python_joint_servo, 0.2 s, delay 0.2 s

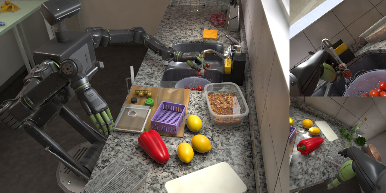R joints 101 73 -67 104 -109 99 -131, 464 -416 186, 0 0 -100, 91 -42 0, 96, tips 15 -12 123, 21 106 124, 4 106 125, -13 107 122, -28 104 102. L joints 61 59 -70 96 -13 -32 91, 666 301 33, 74 -4 -67, -67 4 -75, 5, tips 15 -32 124, 16 -59 125, 7 -44 66, -10 -42 58, -21 -41 52. Torso joints 338. Base. Camera 969 -1084 859, -36 74 -58, 92 38 -8
right.servo_j([1.768, 1.267, -1.172, 1.822, -1.903, 1.733, -2.281])
right.gripper.move(0.096)
right.move_thumb(0.015, -0.012, 0.123)
right.move_index(0.021, 0.106, 0.124)
right.move_middle(0.004, 0.106, 0.125)
right.move_ring(-0.013, 0.107, 0.122)
right.move_little(-0.028, 0.104, 0.102)
left.servo_j([1.060, 1.023, -1.229, 1.670, -0.234, -0.555, 1.580])
left.gripper.move(0.005)
left.move_thumb(0.015, -0.032, 0.124)
left.move_index(0.016, -0.059, 0.125)
left.move_middle(0.007, -0.044, 0.066)
left.move_ring(-0.010, -0.042, 0.058)
left.move_little(-0.021, -0.041, 0.052)
torso.move(0.338)
base.move(0.000, 0.000, 0.000)

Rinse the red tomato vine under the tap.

left.servo_j([1.039, 1.034, -1.224, 1.744, -0.239, -0.616, 1.575])
left.gripper.move(0.000)
left.move_thumb(0.016, -0.038, 0.123)
left.move_index(0.017, -0.052, 0.124)
left.move_middle(0.006, -0.044, 0.066)
